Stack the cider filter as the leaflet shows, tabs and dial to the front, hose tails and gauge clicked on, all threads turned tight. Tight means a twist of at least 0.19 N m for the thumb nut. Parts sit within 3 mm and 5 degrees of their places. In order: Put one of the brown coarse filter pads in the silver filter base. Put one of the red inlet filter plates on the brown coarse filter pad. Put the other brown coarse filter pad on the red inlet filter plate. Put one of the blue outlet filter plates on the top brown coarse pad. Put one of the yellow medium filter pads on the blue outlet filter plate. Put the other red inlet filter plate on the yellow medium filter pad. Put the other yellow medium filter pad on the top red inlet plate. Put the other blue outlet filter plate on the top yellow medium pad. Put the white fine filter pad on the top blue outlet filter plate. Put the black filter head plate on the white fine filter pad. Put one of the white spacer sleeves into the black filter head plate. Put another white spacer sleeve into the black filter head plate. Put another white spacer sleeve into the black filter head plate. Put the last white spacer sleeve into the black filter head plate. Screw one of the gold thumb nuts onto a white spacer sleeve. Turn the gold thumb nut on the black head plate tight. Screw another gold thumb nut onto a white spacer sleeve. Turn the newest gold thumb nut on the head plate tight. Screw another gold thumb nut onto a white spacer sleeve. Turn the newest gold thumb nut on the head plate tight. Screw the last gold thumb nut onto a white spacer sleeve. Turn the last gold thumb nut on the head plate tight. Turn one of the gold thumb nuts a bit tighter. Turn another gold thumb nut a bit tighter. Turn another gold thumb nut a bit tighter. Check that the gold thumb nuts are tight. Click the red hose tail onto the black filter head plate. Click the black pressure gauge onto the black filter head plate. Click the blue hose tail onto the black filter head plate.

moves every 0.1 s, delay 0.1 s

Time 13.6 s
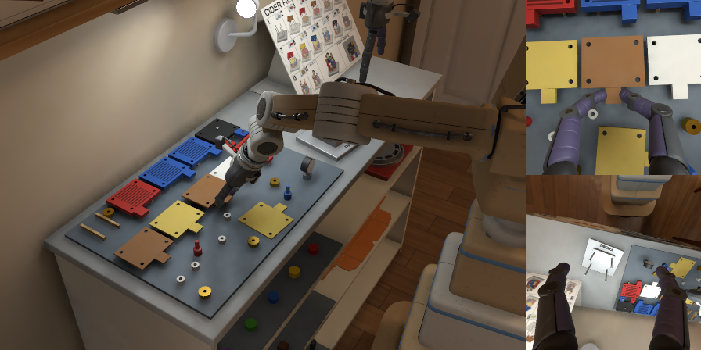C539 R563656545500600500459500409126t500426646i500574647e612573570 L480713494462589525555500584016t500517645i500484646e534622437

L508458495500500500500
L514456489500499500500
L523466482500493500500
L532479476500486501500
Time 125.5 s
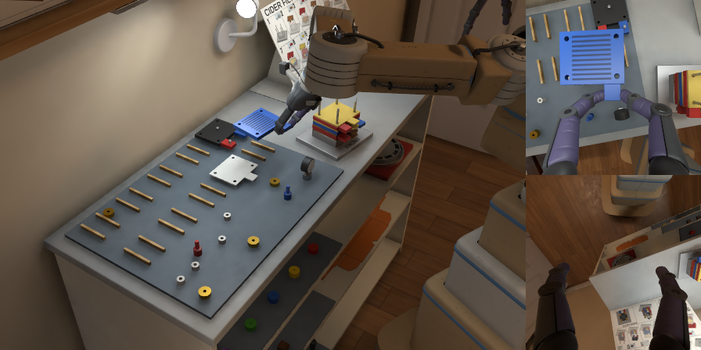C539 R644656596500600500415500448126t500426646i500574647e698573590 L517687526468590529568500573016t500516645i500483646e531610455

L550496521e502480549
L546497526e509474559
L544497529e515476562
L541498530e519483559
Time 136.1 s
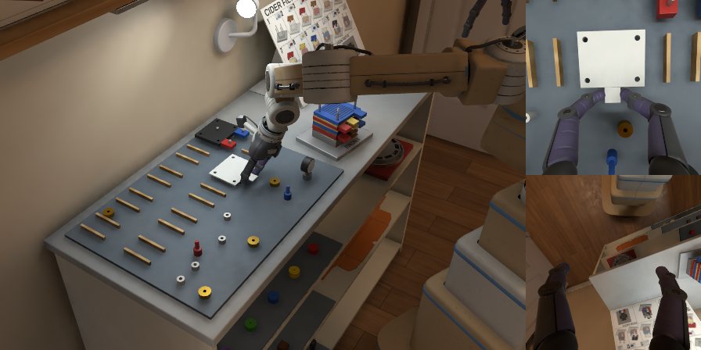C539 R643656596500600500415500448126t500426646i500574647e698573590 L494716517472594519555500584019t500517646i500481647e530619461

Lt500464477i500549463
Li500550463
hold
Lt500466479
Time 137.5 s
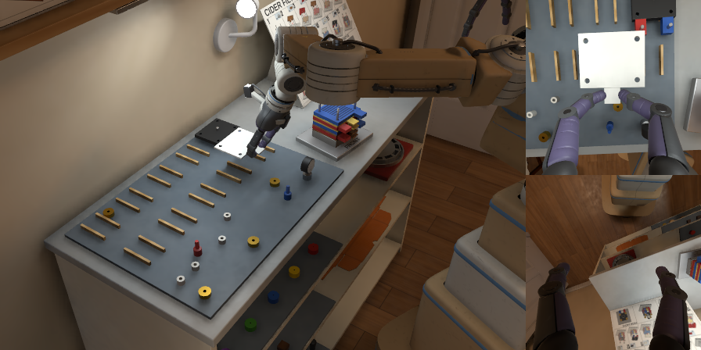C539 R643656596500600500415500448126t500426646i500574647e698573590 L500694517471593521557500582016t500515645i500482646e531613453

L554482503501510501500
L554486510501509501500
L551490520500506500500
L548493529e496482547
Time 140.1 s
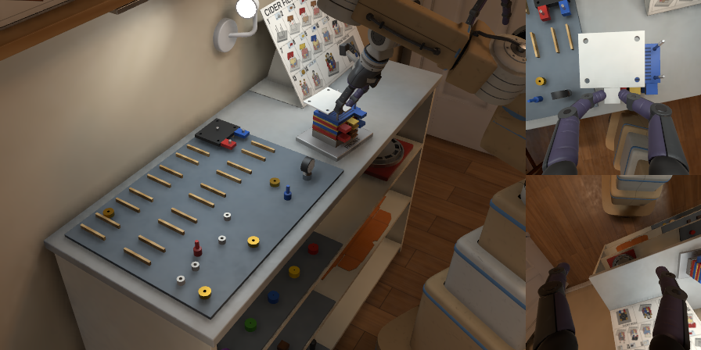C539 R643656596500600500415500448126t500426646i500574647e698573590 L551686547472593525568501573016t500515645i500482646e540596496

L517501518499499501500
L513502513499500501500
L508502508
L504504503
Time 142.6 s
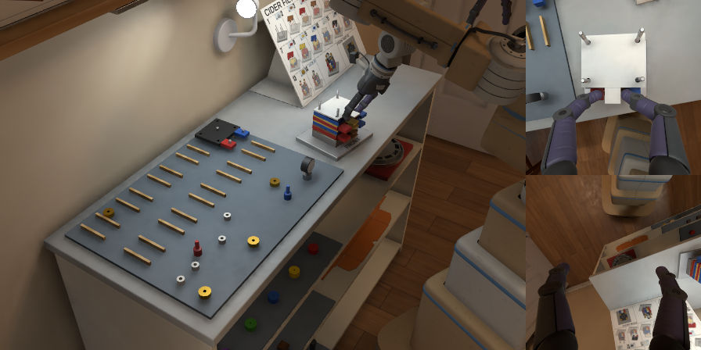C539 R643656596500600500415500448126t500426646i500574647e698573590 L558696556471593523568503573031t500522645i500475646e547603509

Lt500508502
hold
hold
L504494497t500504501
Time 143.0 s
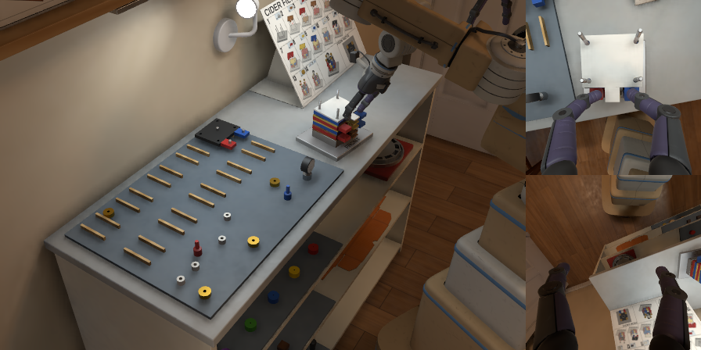C539 R644656596500600500415500448126t500426646i500574647e698573590 L558696556471593524568503573037t500529646i500475646e546602509

L507487492499499501500t500511500i500492500e504488501
L502480480499498501500t500519499i500481500e499481491
L492477469500497500500t500523499i500471500e493475477
L480480462500497500500t500516499e485479464
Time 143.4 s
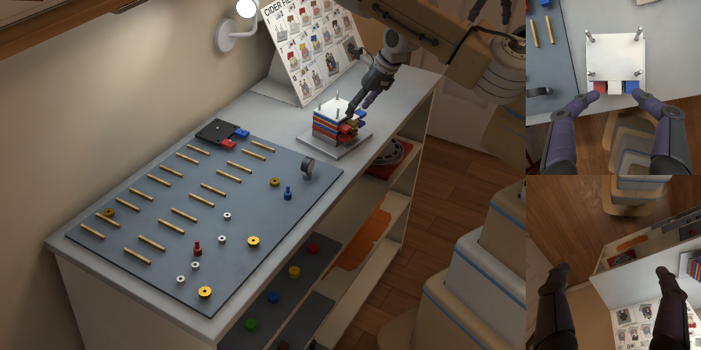C539 R644656597500600500415500448126t500426646i500574647e698573590 L559691552470593523567503574055t500540647i500468647e547598507

L470485462500497500500e479490455
L459493473500496500500t500502500
L452500488500496501500
L451506503501497501500
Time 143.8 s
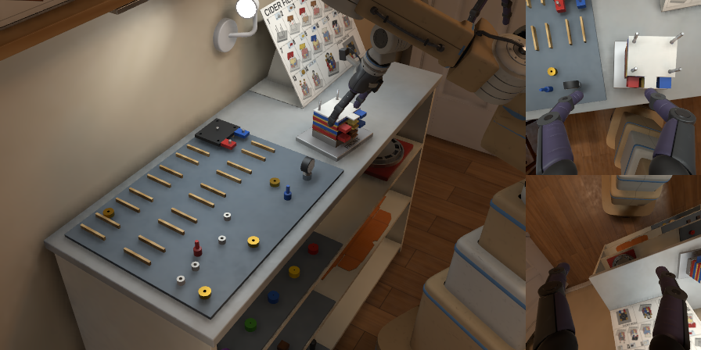C539 R644656596500600500415500448126t500426646i500574647e698573590 L544686537469593522563502578094t500556646i500445647e536594485

L452509513501497502500
L452510516502497502500e493521495
L453509517502498502500
L452510517502498502500e496521502
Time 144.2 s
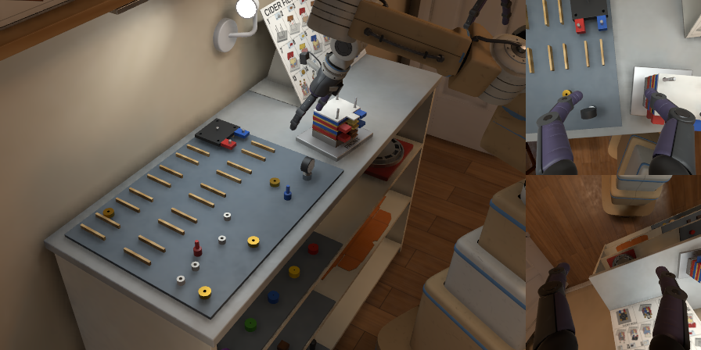C539 R643656597500600500415500448126t500426646i500574647e698573590 L525690542467592522560502580094t500556646i500445646e534600481

L453510518503498503500e498520508
L452510517503498503500
L453510518503498502500
L454510518503498502500
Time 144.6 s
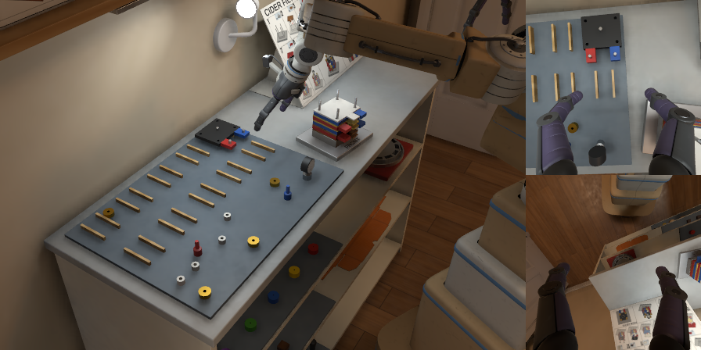C539 R643656596500600500415500448126t500426646i500574647e698573590 L503695549465591523557501582094t500556646i500445646e533608484

L457509517
L468505513502499502500
L481502509
L493500505
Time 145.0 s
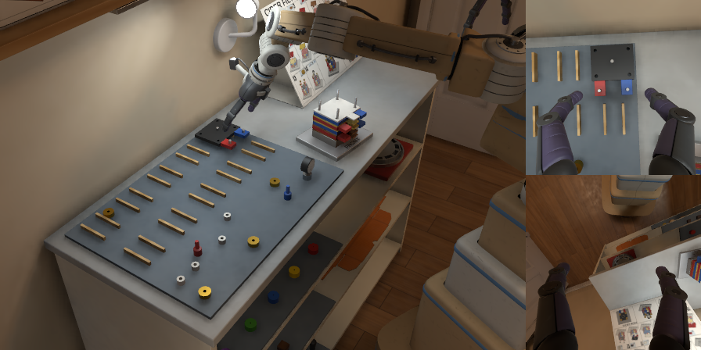C539 R643656597500600500415500448126t500426646i500574647e698573590 L484699555463590524555500584094t500556646i500445646e536615494

hold
L502498501501500501500
L502498500
hold
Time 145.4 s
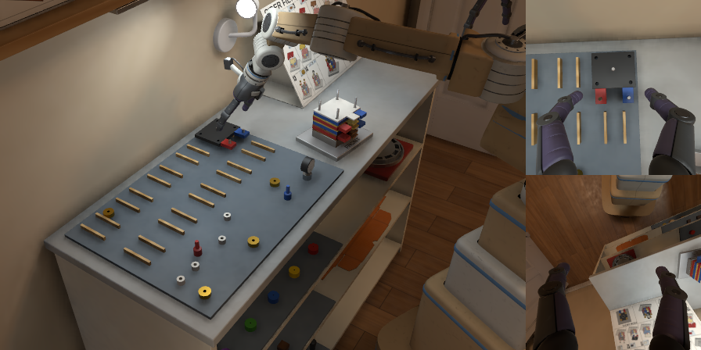C539 R643656596500600500415500448126t500426646i500574647e698573590 L482700557462589525554500584094t500556646i500445646e536616496

L502499499
L502503499
L502509499
L502519500
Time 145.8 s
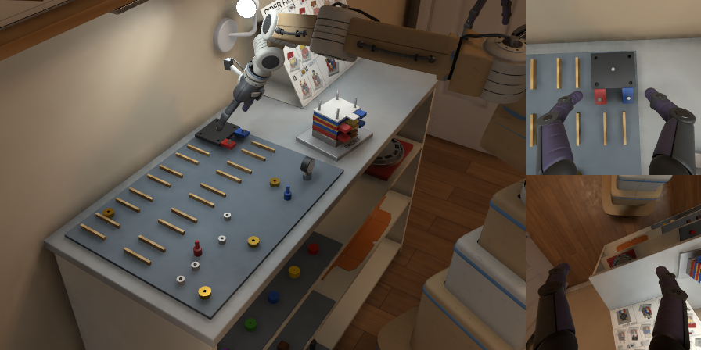C539 R643656596500600500415500448126t500426646i500574647e698573590 L482701557462589525554500584094t500556646i500445646e536617496

L502527499
L503525499
L503519499
L502512499
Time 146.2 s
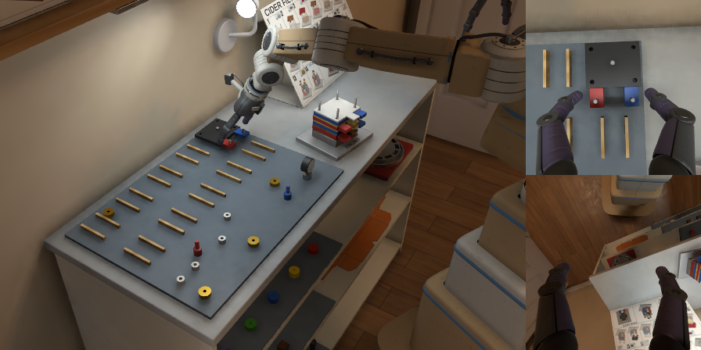C539 R643656596500600500415500448126t500426646i500574647e698573590 L482711557462589525554500584094t500556646i500445646e538624499

L502508499
hold
hold
L502498498t500492500i500505500
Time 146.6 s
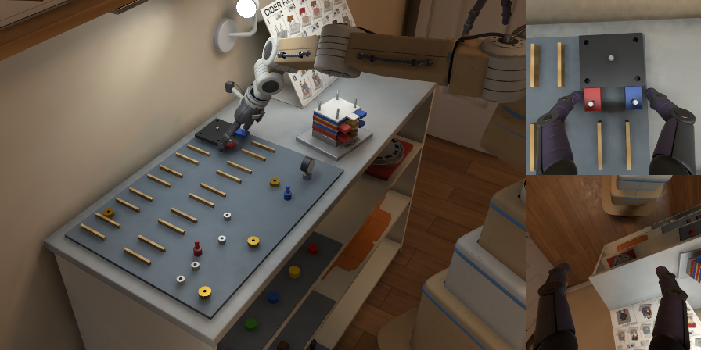C539 R643656596500600500415500448126t500426646i500574647e698573590 L482716557462589525554500584094t500556646i500445646e539627500

hold
Lt500494500i500505500
Lt500499500i500505500
Li500505500
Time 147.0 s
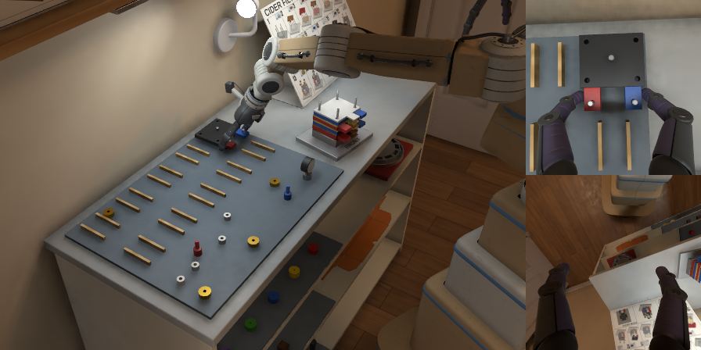C539 R643656596500600500415500448126t500426646i500574647e698573590 L482716557462589525554500584083t500549646i500449646e539627500

Lt500499500i500501500
Lt500494500i500512500
Lt500477497i500536494
Lt500461492i500557482
Lt500457489i500560477
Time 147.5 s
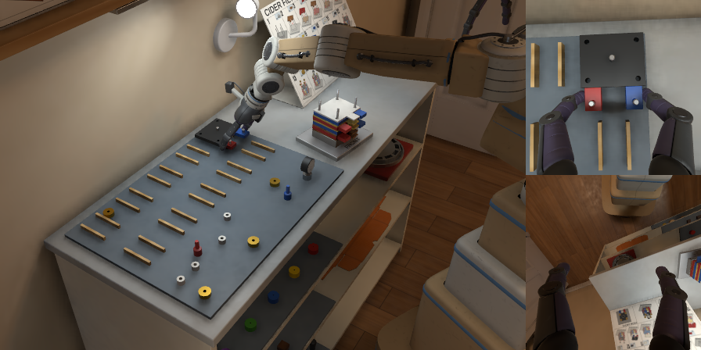C539 R643656596500600500415500448126t500426646i500574647e698573590 L482716557462589525554500584078t500548646i500454646e539627500

Lt500454487i500561475
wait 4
L503497498
L503497498500499500500
hold
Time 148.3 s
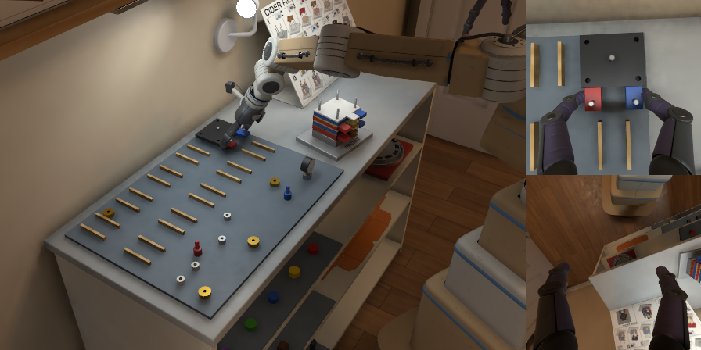C539 R643656596500600500415500448126t500426646i500574647e698573590 L482716557462589525554500584076t500547646i500454646e539627500

hold
L502492499
L502484499
L502474499
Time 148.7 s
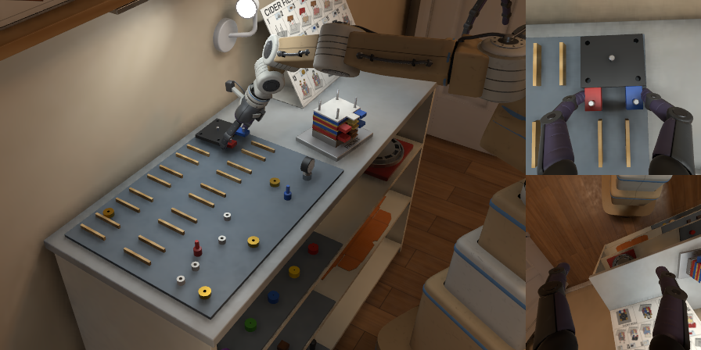C539 R643656596500600500415500448126t500426646i500574647e698573590 L482714557462589524554500584076t500547646i500454646e539626500

L503466498
L508458496
L516456491500501500500
L529466484501503501500
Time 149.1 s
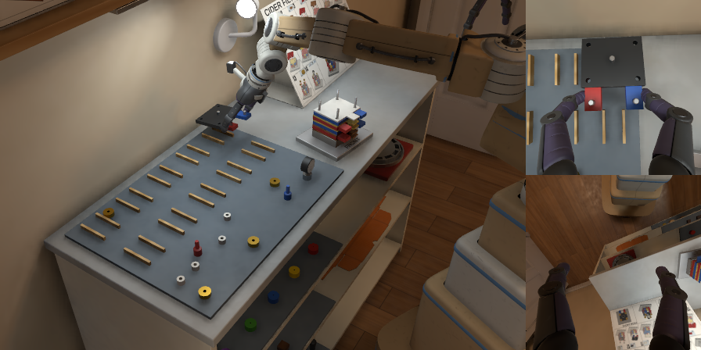C539 R643656596500600500415500448126t500426646i500574647e698573590 L484700556462589525554500584076t500547646i500454646e536617495

L542477478501505502500
L547486475501506502500
L548489476502506502500
L549490476502506502500
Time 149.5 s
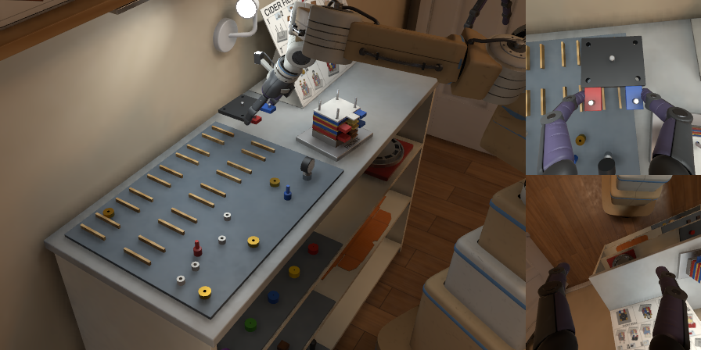C539 R643656596500600500415500448126t500426646i500574647e698573590 L504690545460587531561500579076t500547646i500454646e531608474

L549491476501506502500
L549491479501506501500e500495488
L552491484501506501500e502490501
L553494495
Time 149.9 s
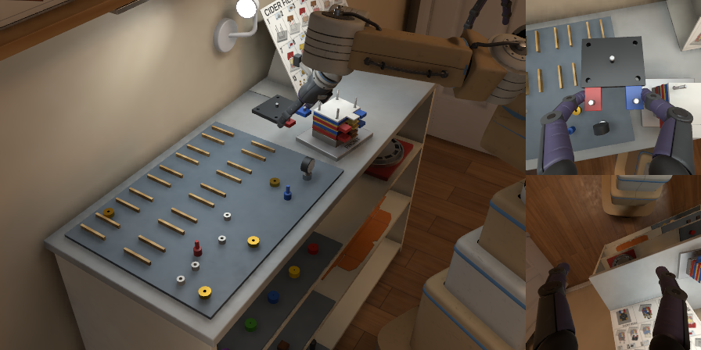C539 R643656596500600500415500448126t500426646i500574647e698573590 L522687537461585536567500574076t500547646i500454646e530607467

L554495506500501500500
L549496514
L543498516e521481557
L531498513e521481543
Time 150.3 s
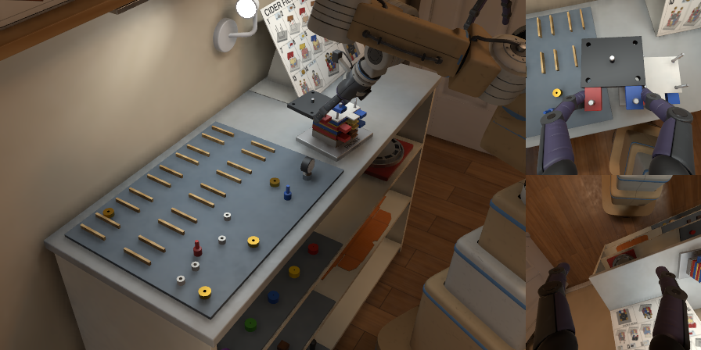C539 R644656597500600500415500448126t500426646i500574647e698573590 L543685541461584537568499573076t500547646i500454646e534600483

L519498507e515487525
L510498502e507496511
hold
hold
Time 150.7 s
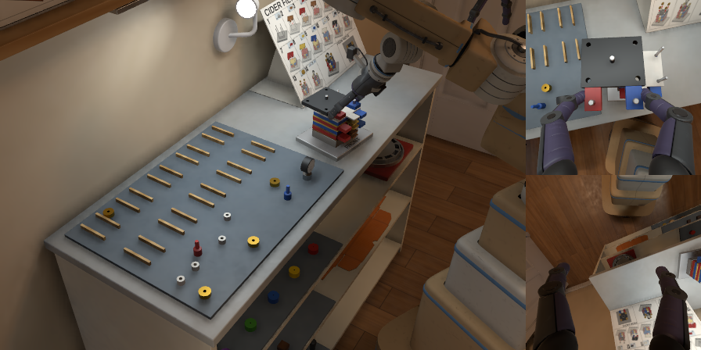C539 R644656596500600500415500448126t500426646i500574647e698573590 L550685544461584537568500573076t500547646i500454646e541594496

hold
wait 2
L501499500
hold
hold
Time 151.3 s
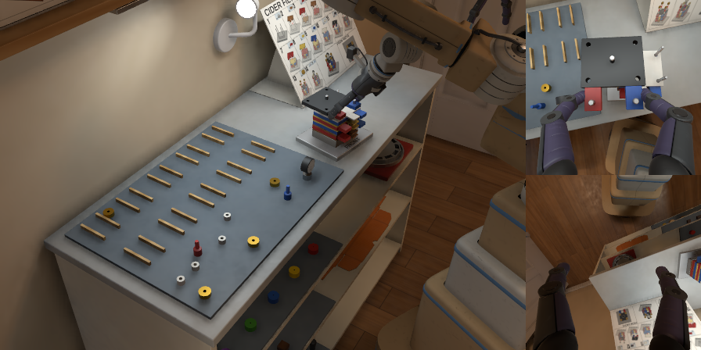C539 R644656596500600500415500448126t500426646i500574647e698573590 L549685544461585537568500573076t500547646i500454646e541595496

hold
L504499503
L507499507
L512499512500500501500
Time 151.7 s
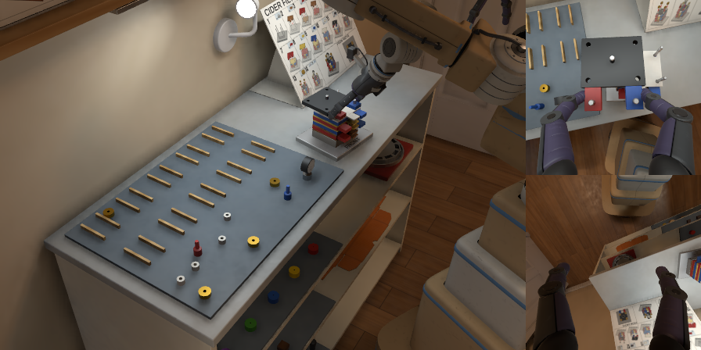C539 R643656596500600500415500448126t500426646i500574647e698573590 L550686546461585537568500573076t500547646i500454646e542595498

L515500516
L517500519
L516500518501500501500e517497522
L512501512e516495517
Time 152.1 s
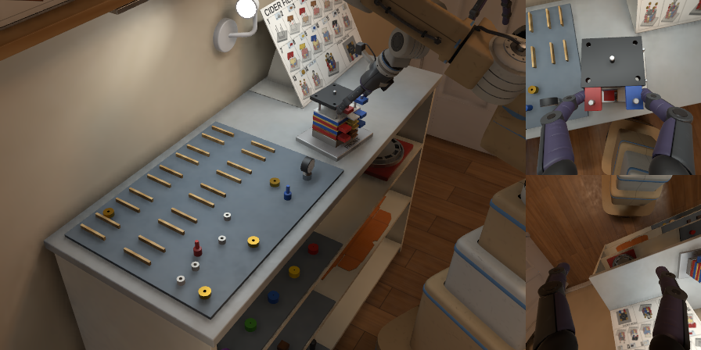C539 R644656597500600500415500448126t500426646i500574647e698573590 L557687553460584537568500573076t500547646i500454646e549594509

L508502507e511497511
L504503503e504501505
L502504501e500505503
L501502499e499504501
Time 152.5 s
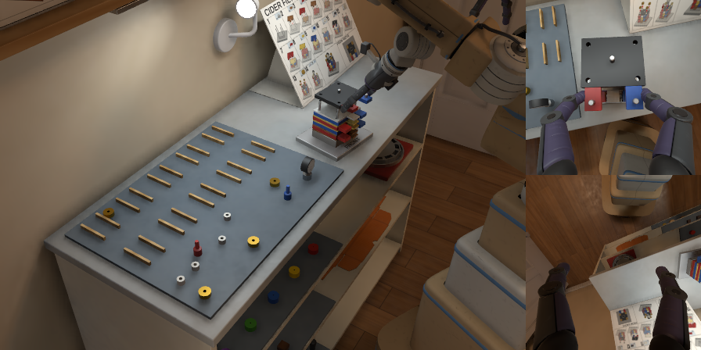C539 R644656596500600500415500448126t500426646i500574647e698573590 L558688556460584537568500573076t500547646i500454646e552593512

Le499501500
hold
hold
L501499499
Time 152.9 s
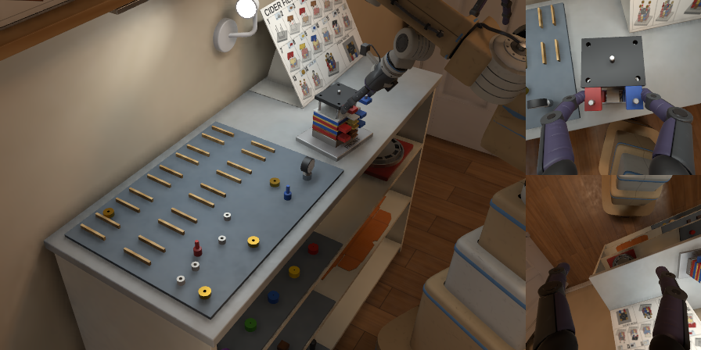C539 R644656596500600500415500448126t500426646i500574647e698573590 L558689556460584537568500573076t500547646i500454646e552594512

hold
hold
L501499499
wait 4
L501499498
L501501498
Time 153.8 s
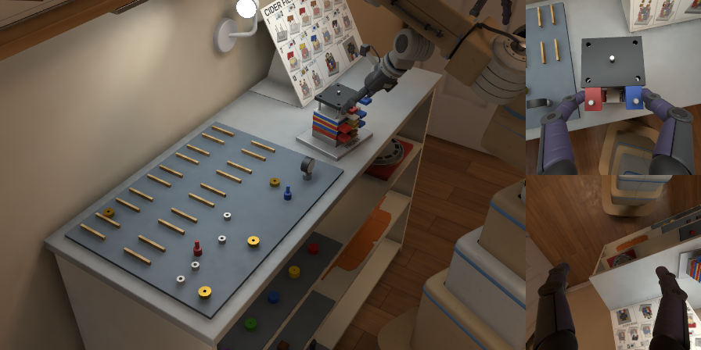C539 R644656597500600500415500448126t500426646i500574647e698573590 L558689556460584537568500573076t500547646i500454646e552594512

L501503499
L501505499
L501506499
L501508499
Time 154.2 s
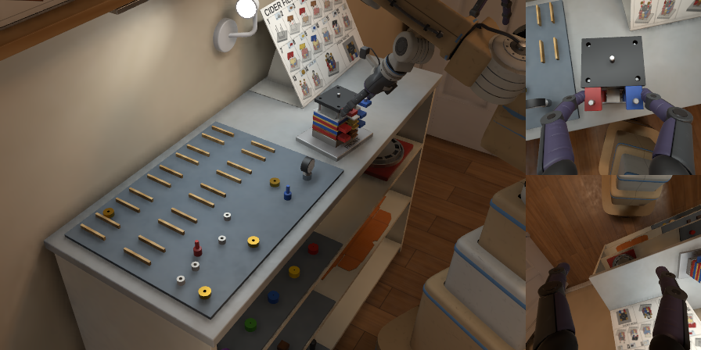C539 R644656597500600500415500448126t500426646i500574647e698573590 L558692555460584537568500573076t500547646i500454646e552597513

L501511499
L501510499
L501506499t500465493i500549485
L501502499t500488500i500518499
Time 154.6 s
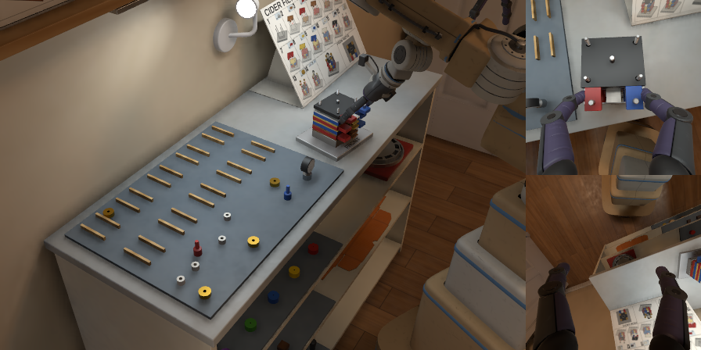C539 R644656597500600500415500448126t500426646i500574647e698573590 L558696555460584537568500573076t500547646i500454646e552601514

Lt500501500i500499500
Lt500503500i500497500
Lt500505500i500496500
Lt500508500i500492500
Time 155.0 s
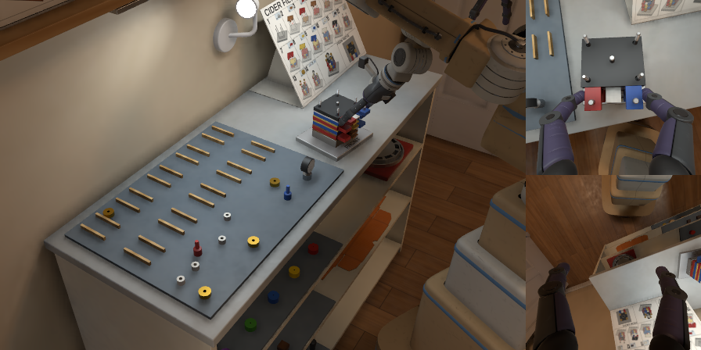C539 R644656596500600500415500448126t500426646i500574647e698573590 L558697555460584537568500573082t500550646i500451646e551601514

hold
Lt500503500i500496500
hold
Lt500499500
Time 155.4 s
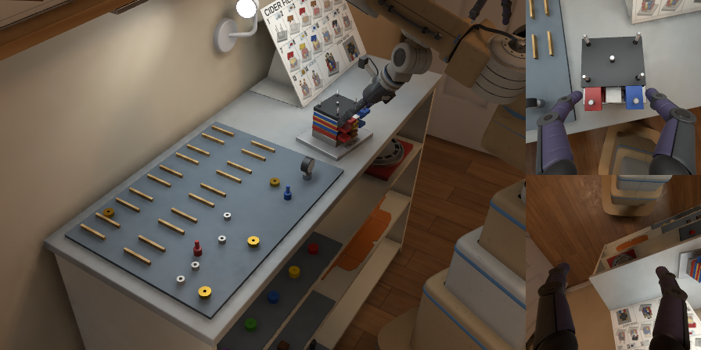C539 R644656597500600500415500448126t500426646i500574647e698573590 L558697555460584537568500573095t500556646i500444647e551601514

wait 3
L501490500
L501480499t500494500i500506500
L498469494t500488500i500512500
L493464486i500512500
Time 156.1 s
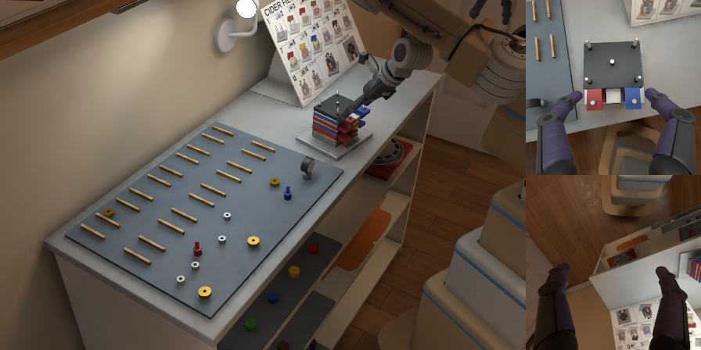C539 R644656597500600500415500448126t500426646i500574647e698573590 L558693555460584537568500573093t500555646i500445647e551598513

L483475472t500493500i500512500e482481465
L474490460499500499500t500496500i500512500e472495453
L470503458496500496500t500496500i500512500e466508442
L470511463492500492500t500495500i500512500e468519438
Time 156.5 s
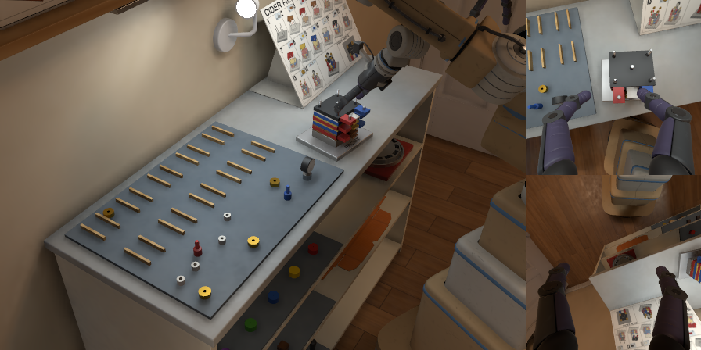C539 R644656597500600500415500448126t500426646i500574647e698573590 L551683544461584537569500573067t500543646i500460647e544590498

L474523479483500483500t500489500i500512500e476529455
L479532495475500475500t500488500i500512500e490528493
L485529504477501475500t500488500i500505500
L491519506484501482500t500489500i500505500
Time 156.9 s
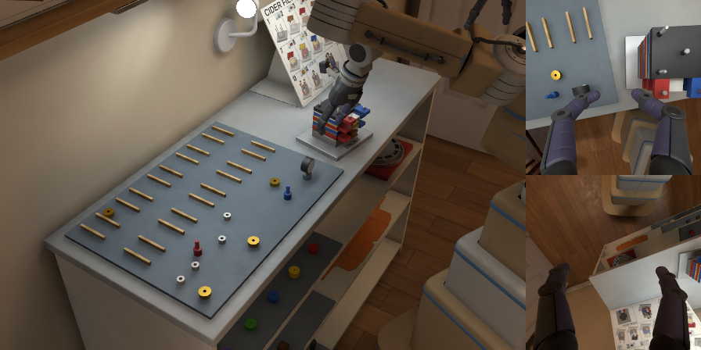C539 R643656596500600500415500448126t500426646i500574647e698573590 L540693534482597515568501573042t500533646i500474647e534600481

L496509502491500491500t500493498i500512496
L500502500t500498500i500502500
Lt500492498i500511497
Lt500481493i500524489
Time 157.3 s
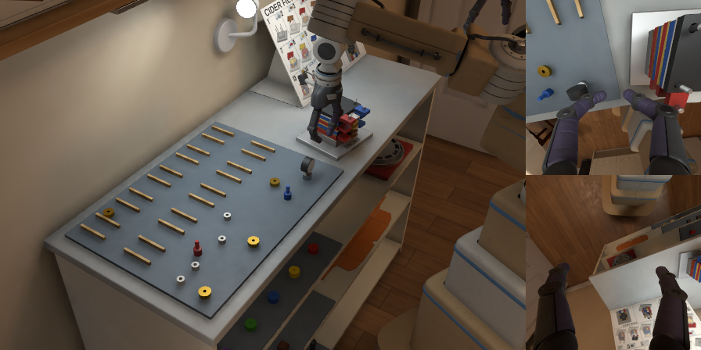C539 R643656597500600500415500448126t500426646i500574647e698573590 L537699535500600500569500572023t500523645i500483645e535603488

Lt500500501i500499500
L501498500500500500500t500506503i500489504
B500501500
L502498499 B499507500
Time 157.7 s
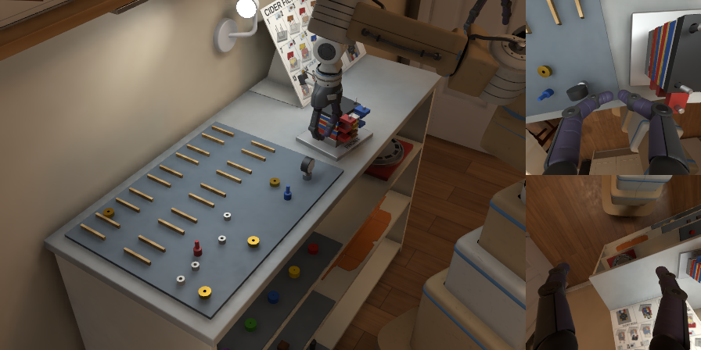C539 R643656596500600500415500448126t500426646i500574647e698573590 L537699535500600500569500572013t500518645i500488644e535603488

B497516500
B495526500
B493535500
B492543500
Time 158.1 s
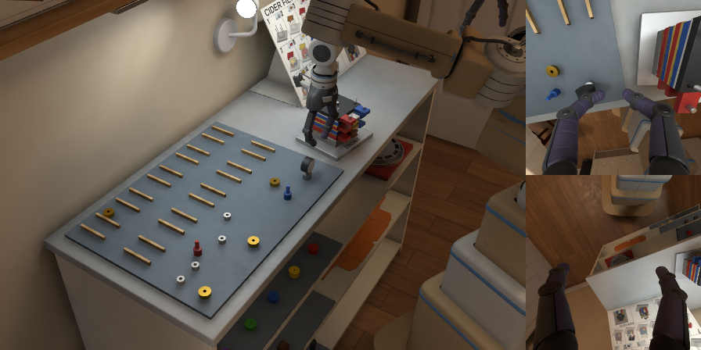C539 R639656592500600500415500448126t500426646i500574647e693573586 L533699531500600500569501572025t500521646i500480647e530603483

B491549500
B490554500
B489558500
B489560500
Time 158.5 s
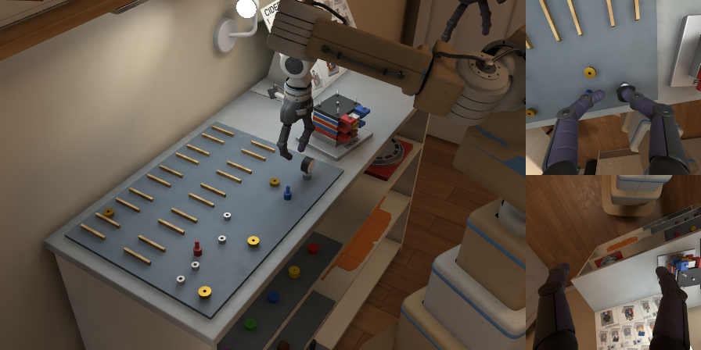C539 R623656578500600500415500448126t500426646i500574647e677573572 L517699517500600500569500572025t500521646i500480647e514603469

B489558500
B489557500
B490553500
B491547501
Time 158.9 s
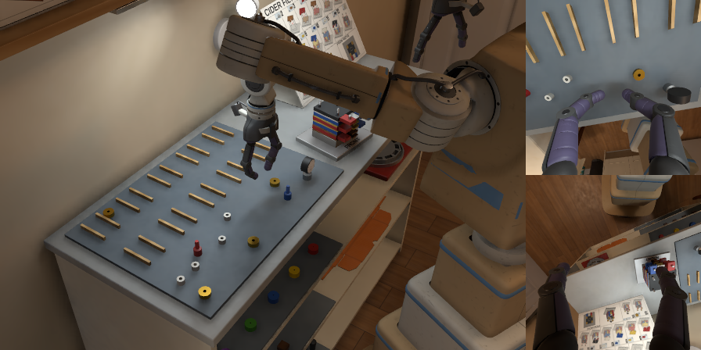C539 R601656558501600500415500448126t500426646i500574647e654573550 L495700497500600500569500572025t500521646i500480647e491603448

B492541501
B494533500
B496524500
B497514500
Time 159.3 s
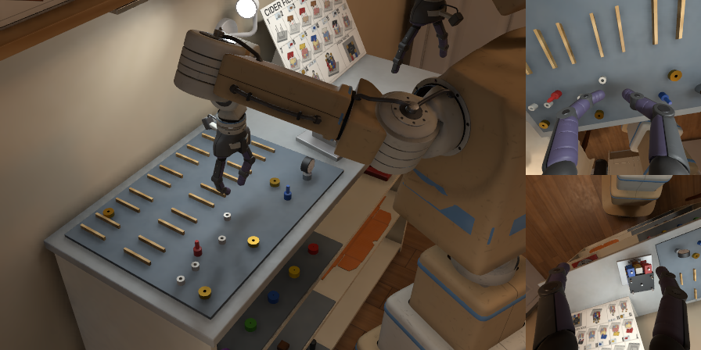C539 R590656548500600500415500448126t500426646i500574647e645573542 L484699487500600500569500572025t500521646i500480647e481603440

hold
hold
hold
hold
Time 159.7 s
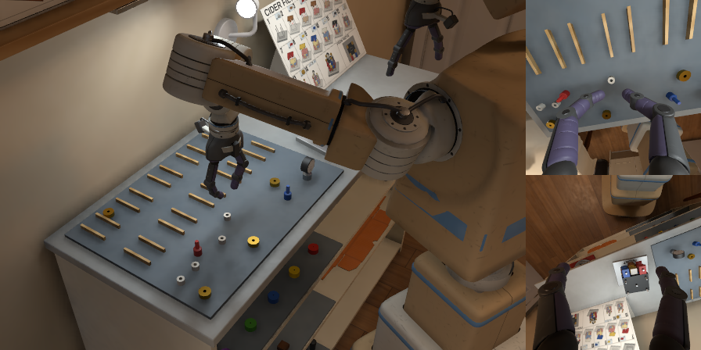C539 R588656546500600500415500448126t500426646i500574647e642573540 L482699485500600500569500572025t500521646i500480647e479603437

hold
hold
hold
hold
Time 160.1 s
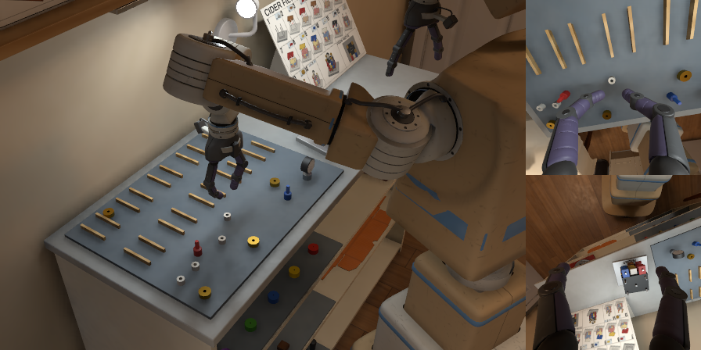C539 R587656546500600500415500448126t500426646i500574647e642573539 L481699484500600500569500572025t500521646i500480647e479603437

hold
hold
L501504499
L501511498
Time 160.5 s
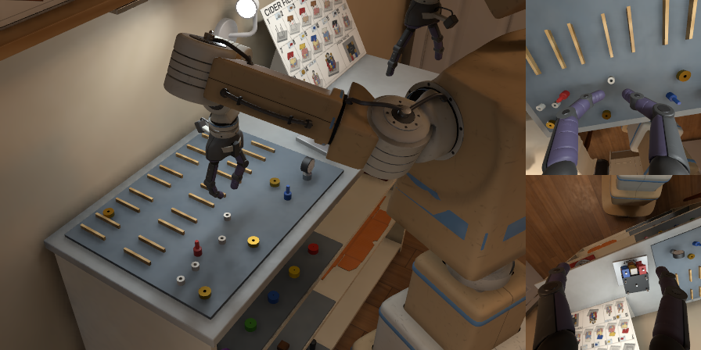C539 R587656546500600500415500448126t500426646i500574647e642573540 L481699485500600500569500572025t500521646i500480647e479603437

L500522497e497519502
L500530496e497524503
L500529497e498522504
L501522499e499516505
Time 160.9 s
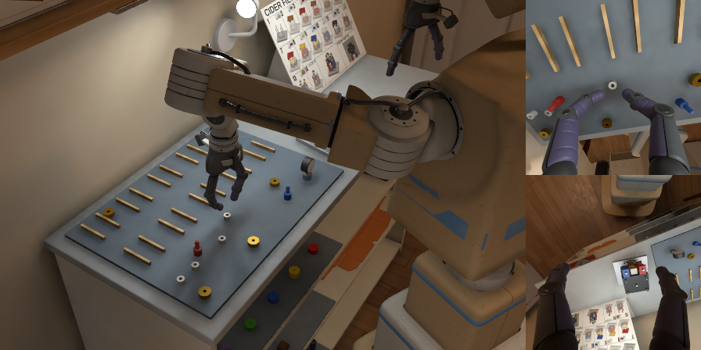C539 R587656546500600500415500448126t500426646i500574647e642573540 L481709483500600499569500572025t500521646i500480647e478610438

L502515499e501511505
L501508499
L501503499
hold
